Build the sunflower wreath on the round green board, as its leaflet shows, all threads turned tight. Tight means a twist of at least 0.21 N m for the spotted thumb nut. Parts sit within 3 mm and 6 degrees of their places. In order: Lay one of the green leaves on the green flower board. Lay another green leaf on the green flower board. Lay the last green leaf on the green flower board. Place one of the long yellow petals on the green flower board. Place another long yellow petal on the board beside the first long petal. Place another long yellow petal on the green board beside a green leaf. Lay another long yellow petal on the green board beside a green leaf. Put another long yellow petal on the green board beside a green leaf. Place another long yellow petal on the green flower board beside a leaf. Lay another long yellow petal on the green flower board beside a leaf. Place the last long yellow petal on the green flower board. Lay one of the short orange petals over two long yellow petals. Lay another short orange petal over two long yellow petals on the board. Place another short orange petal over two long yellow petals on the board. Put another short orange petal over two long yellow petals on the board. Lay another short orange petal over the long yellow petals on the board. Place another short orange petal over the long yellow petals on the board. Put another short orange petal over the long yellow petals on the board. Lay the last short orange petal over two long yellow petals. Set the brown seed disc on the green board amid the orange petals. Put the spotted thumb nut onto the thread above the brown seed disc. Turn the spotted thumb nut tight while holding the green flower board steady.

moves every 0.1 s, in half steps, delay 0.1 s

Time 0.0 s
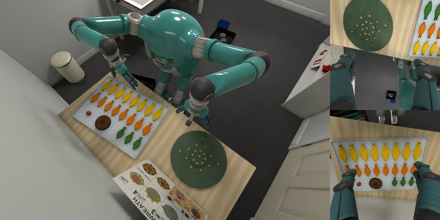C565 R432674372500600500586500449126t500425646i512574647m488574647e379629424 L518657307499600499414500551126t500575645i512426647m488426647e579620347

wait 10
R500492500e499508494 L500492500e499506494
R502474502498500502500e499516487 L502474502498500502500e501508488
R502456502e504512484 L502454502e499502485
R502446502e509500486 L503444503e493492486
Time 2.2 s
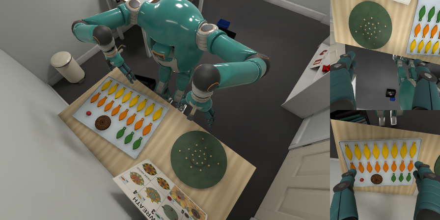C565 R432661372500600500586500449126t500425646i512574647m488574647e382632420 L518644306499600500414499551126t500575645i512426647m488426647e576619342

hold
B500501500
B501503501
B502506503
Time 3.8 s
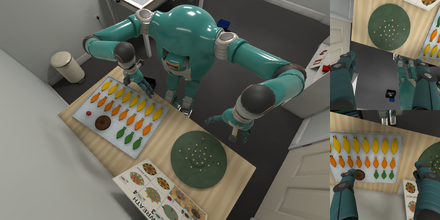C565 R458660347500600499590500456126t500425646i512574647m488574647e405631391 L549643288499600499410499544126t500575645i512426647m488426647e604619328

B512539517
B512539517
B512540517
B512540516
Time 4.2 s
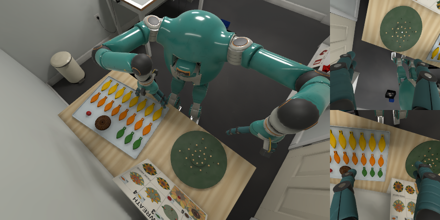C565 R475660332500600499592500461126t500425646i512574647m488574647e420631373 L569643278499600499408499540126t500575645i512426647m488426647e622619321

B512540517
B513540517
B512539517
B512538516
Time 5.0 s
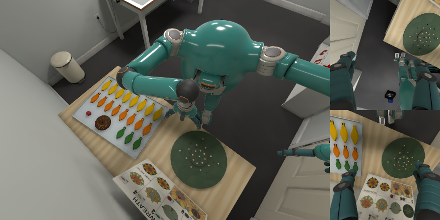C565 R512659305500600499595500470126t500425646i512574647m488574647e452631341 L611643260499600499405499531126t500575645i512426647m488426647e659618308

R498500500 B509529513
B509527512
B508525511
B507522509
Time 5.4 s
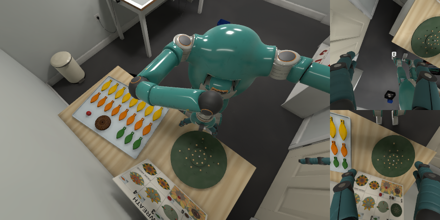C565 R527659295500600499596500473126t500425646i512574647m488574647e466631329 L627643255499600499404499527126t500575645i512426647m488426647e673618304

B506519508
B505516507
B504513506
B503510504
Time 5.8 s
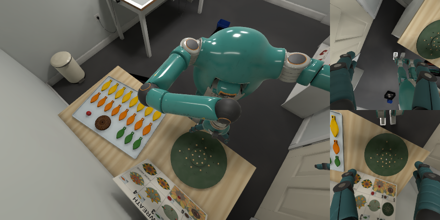C565 R537659289500600499597500476126t500425646i512574647m488574647e475631321 L638643251499600499403499525126t500575645i512426647m488426647e683618302

B502507503
hold
hold
hold
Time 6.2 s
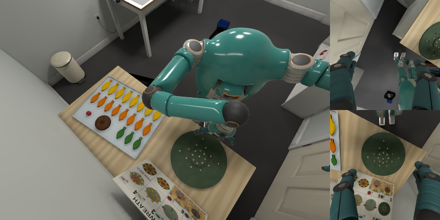C565 R541659287500600499597500477126t500425646i512574647m488574647e479631319 L643643250499600499403499524126t500575645i512426647m488426647e687618301

hold
R502500498
R505502495498502498500
R506504491495504495500
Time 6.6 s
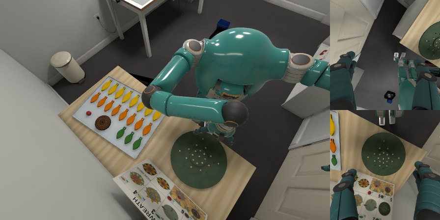C565 R540659287500600499597500477126t500425646i512574647m488574647e479631319 L642643250499600499403499524126t500575645i512426647m488426647e687618301

R509508488494504492500
R512508482494506490500e493504505
R515510479491506486500e490504506
R516510473489508483500e488506506
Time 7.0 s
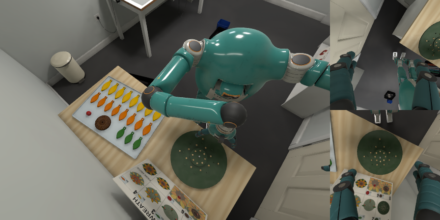C565 R543661285505600496596494474126t500425646i512574647m488574647e478632319 L642643250499600499403499524126t500575645i512426647m488426647e687618301

R519512470488510483500e488510506
R521508464486510480500e488510506
R523506460483510478500e486512509
R524508458481512475500e486516509
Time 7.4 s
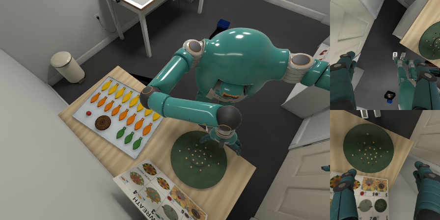C565 R547662278518597486593479469126t500425646i512574647m488574647e476634320 L642643250499600499403499524126t500575645i512426647m488426647e687618301

R525502454479512475500e483514511
R523500452478512472500e483516511
R522496450476512470500e481518512
R520488447475512468500e480516514
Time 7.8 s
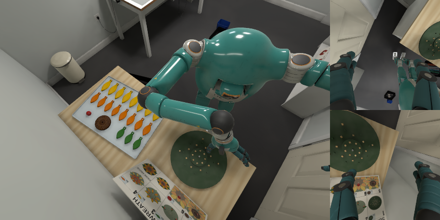C565 R553664268534589470584457466126t500425646i512574647m488574647e473637322 L642643250499600499403499524126t500575645i512426647m488426647e687619301

R518488447475510468500e480518514
R518480449471508467500e480518516
R515476452471506465500e479520518
R512468458469506464500e479518518
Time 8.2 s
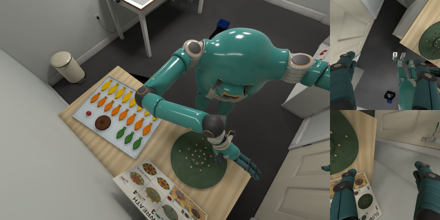C565 R558660256550571451568432471126t500425646i512574647m488574647e469640325 L642643250499600499403499524126t500575645i512426647m488426647e687619301

R507464463469504464500e479518520
R507460469467502464500e479520520
R503452478465498463500e479520522
R502454490465494463500e479522522
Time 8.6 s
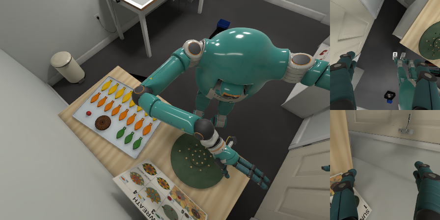C565 R560651247564543437546412487126t500425646i512574647m488574647e464644329 L642643250499600499403499524126t500575645i512426647m488426647e687618301

R498450498465492465500e479518522
R496460501461490473500e483514521
R492484498453490491500e486504515
R493512496446488510500e492492508
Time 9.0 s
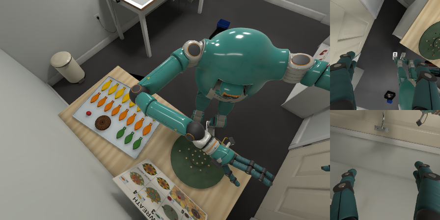C565 R560641246574509434523404513126t500425646i512574647m488574647e460648333 L642643250499600499403499524126t500575645i512426647m488426647e687619301

R486534499452486522500e492488508
R462528497460488522500e486484517
R431526497474492517500e477486530
R412526500487494513500e471484538
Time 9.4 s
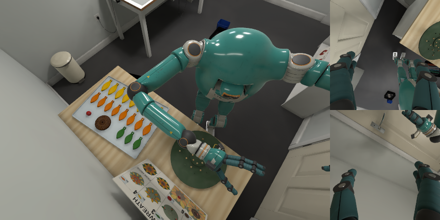C565 R556645246580496440531417547126t500425646i512574647m488574647e458646336 L642643250499600499403499524126t500575645i512426647m488426647e687618301

R404534507496494518500e469484544
R403548513501492521500e471486545
R401560518508492527500e474484543
R398572524516494530500e476484544
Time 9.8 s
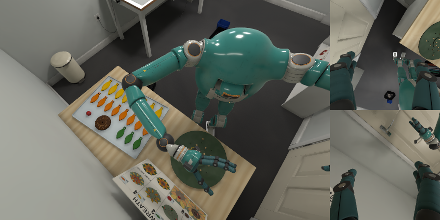C565 R536653247583503444538424553126t500425646i512574647m488574647e452643345 L642643250499600499403499524126t500575645i512426647m488426647e687618301

R392578531521496534500e477484546
R387582538527498535500e482480543
R380588542533502536500e484482542
R372588549535506537500e484484542
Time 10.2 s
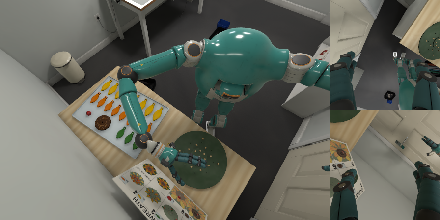C565 R513670253581530450554428544126t500425646i512574647m488574647e447639355 L642643250499600499403499524126t500575645i512426647m488426647e687618301

R366588556539510536500e486484542
R363580561541514536500e489484540
R364566565541518536500e491482539
R363564571541522536500e492486535
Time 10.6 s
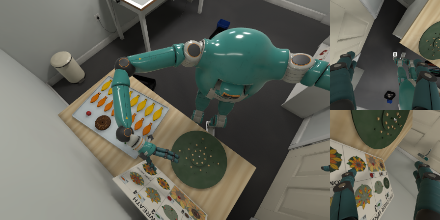C565 R484689265565562457574436520126t500425646i512574647m488574647e444636363 L642643250499600499403499524126t500575645i512426647m488426647e687618301

R366554574539524534500e493490531
R370542577538524533500
R377532579534526530500
R386524578533526528500
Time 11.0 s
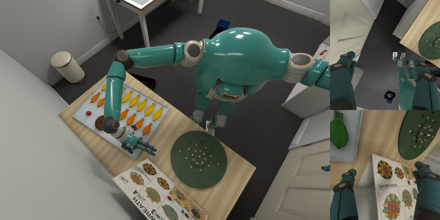C565 R454702281540587470589455490126t500425646i512574647m488574647e442633371 L642643250499600499403499524126t500575645i512426647m488426647e687618301

R397516575531524528500
R408510571527524525500
R417504567524524522500
R431502560520520519500
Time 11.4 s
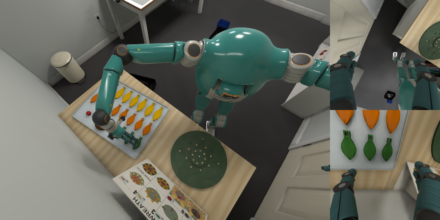C565 R431706298517597485591479465126t500425646i512574647m488574647e442631376 L642643250499600499403499524126t500575645i512426647m488426647e687618301

R441500552517518516500
R453498543513514513500
R466498533512510511500
R477498521508508508500
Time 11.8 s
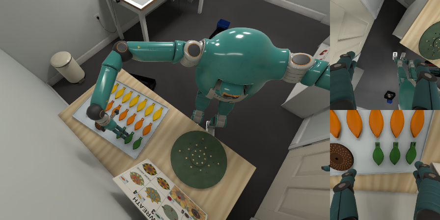C565 R417706309504600496587495451126t500425646i512574647m488574647e442629380 L642643250499600499403499524126t500575645i512426647m488426647e687618301

R487498511
hold
R500500502
hold
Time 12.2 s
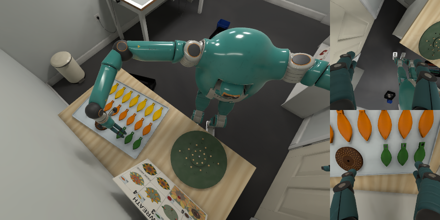C565 R414706313500600500585500448126t500425646i512574647m488574647e442629380 L642643250499600499403499524126t500575645i512426647m488426647e687618301

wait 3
R500500498
hold
R500500498
hold
hold
R500504500t500501500i500499500m500499500 L500500502500498500500
R502520500t500509500i500491500m500491500 L493500511500484498500e501488506
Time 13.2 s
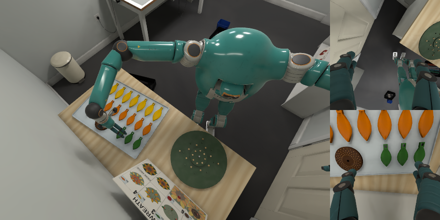C565 R414706312500600500585500448126t500425646i512574647m488574647e442629380 L642643250499600499403499524126t500575645i512426647m488426647e687618301

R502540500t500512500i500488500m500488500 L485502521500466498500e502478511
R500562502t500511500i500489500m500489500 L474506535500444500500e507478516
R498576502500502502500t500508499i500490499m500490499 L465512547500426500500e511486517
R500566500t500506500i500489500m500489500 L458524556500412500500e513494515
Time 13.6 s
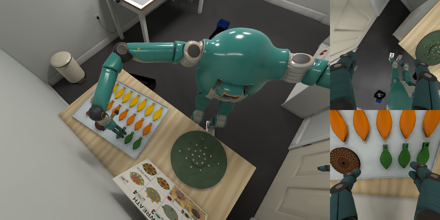C565 R414714313500600500585500448108t500437646i512562647m488562647e441632379 L639644255500600500400500500126t500575645i512426647m488426647e688615304

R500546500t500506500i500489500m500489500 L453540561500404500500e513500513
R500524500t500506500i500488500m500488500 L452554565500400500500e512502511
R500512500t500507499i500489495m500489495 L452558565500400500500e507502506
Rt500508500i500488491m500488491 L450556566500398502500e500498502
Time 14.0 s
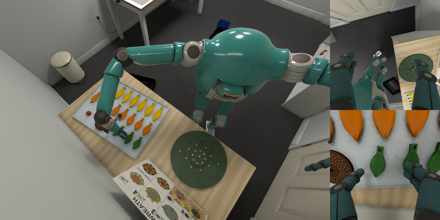C565 R414725313500600500585500447087t500444646i512548647m488548647e441635376 L630652267501600499422500437126t500575645i512426647m488426647e690614306

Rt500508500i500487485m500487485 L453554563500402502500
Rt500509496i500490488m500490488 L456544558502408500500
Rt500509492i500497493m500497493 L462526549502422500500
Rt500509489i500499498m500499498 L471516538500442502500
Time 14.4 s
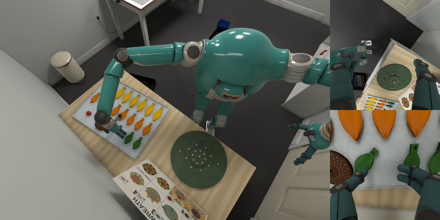C565 R414725313500600500585500447063t500453645i512533635m488533635e441636376 L621662280501600499474500403126t500575645i512426647m488426647e689614306

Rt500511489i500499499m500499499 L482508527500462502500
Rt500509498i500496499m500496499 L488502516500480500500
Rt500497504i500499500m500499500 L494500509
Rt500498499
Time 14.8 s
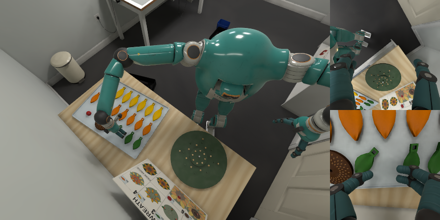C565 R414725313500600500585500447045t500468633i512530630m488530630e441636376 L615665287500600500513500401126t500575645i512426647m488426647e688614304

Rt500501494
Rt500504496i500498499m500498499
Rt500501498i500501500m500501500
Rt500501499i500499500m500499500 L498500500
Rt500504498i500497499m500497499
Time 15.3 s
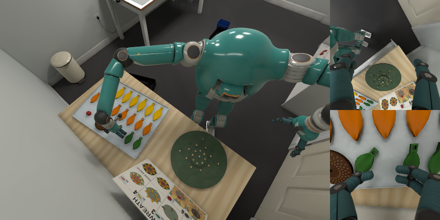C565 R414725313500600500585500447043t500468631i512529630m488529630e441636376 L615665288500600500513500401126t500575645i512426647m488426647e687614304

R500500502500502500500i500496499m500496499 L500500500
R494498507500516500500t500500499i500502501m500502501
R486494515500534500500t500498500
R476488523500556500500
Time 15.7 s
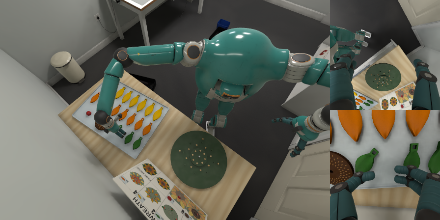C565 R414725313500600500582500443038t500471629i512527630m488527630e441635376 L614665288500600500513500401126t500575645i512426647m488426647e687614304

R469488528500572500500
R469496530500578500500
R471504530500574500500
R476508523500556500500
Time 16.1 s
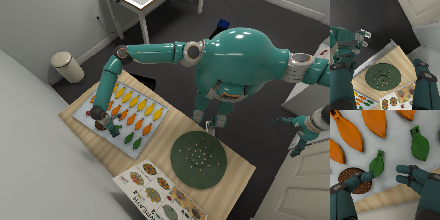C565 R408723319500600500546500411044t500469630i512530631m488530631e441634379 L615665288500600500513500401126t500575645i512426647m488426647e687614304

R484508517500536500500
R492508508500518500500
R498508502
hold
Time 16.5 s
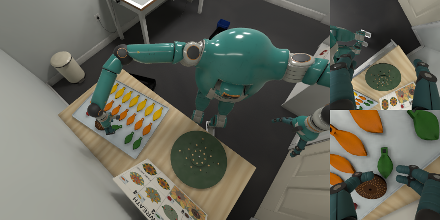C565 R404725322500600500518500402044t500469630i512530631m488530631e441635380 L615665288500600500513500401126t500575645i512426647m488426647e687614304

hold
hold
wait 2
R500512500
R500524500
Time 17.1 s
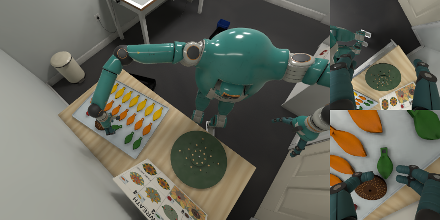C565 R404725322500600500518500402044t500469630i512530631m488530631e441635380 L615665288500600500513500401126t500575645i512426647m488426647e687614304

R500528500500498500500
R500528500
R500528500
R500528500
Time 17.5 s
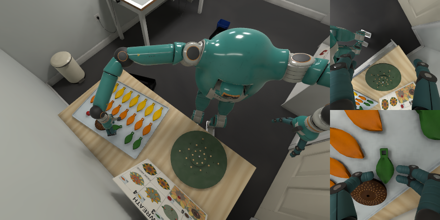C565 R404731322500600500519500402044t500469630i512530631m488530631e440638378 L614665288500600500513500401126t500575645i512426647m488426647e687614304

R500518500
hold
hold
Rt500507500i500495500m500495500
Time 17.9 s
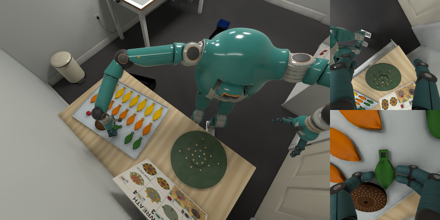C565 R404734322500600500518500402043t500469630i512529630m488529630e440640377 L615665288500600500513500401126t500575645i512426647m488426647e687613304

hold
Ri500495500m500495500
Rt500499499i500500501m500499500
Rt500501498i500499499m500498499
Rt500502498i500498499m500497499
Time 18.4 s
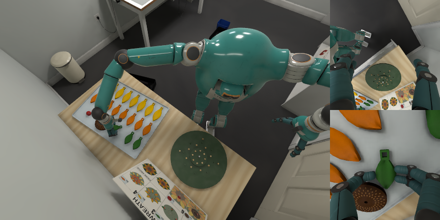C565 R404734322500600500518500402037t500473630i512526631m488527631e440640377 L615665288500600500513500401126t500575645i512426647m488426647e687614304

Rt500503499
hold
hold
R500490500
R502474500
